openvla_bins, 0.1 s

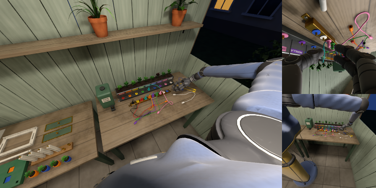R 378 -73 1078, -77 42 48, -11 66 -75, 25, tips 0 -24 177, 15 23 178, -15 24 178. Base. Camera 1736, -1 -66 -75

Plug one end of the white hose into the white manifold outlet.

136 135 137 115 130 135 42 128 128 128 128 128 128 128 128 128 128 128 128
